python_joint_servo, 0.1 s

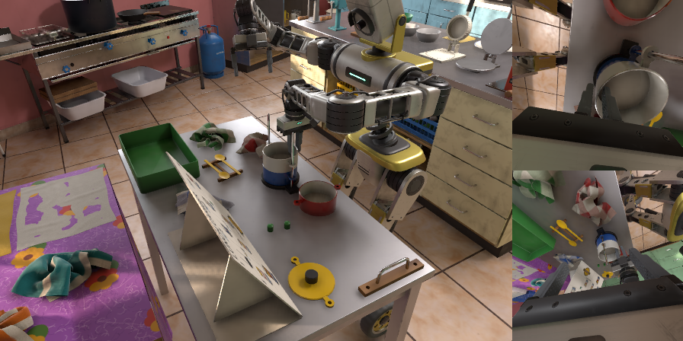R joints 85 80 -49 117 121 -100 -29, 332 -283 309, 11 41 -91, -97 26 0, 110. L joints 95 5 -98 109 93 -81 13, 304 -52 104, 0 0 -100, 100 1 0, 17. Torso joints 428. Base. Camera 904 879 757, -36 -75 -56, -89 46 -4
right.servo_j([1.488, 1.402, -0.858, 2.043, 2.115, -1.754, -0.499])
right.gripper.move(0.110)
left.servo_j([1.665, 0.094, -1.715, 1.896, 1.616, -1.412, 0.229])
left.gripper.move(0.017)
torso.move(0.428)
base.move(0.000, 0.000, 0.000)

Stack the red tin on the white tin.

left.servo_j([1.674, 0.096, -1.703, 1.898, 1.629, -1.421, 0.228])
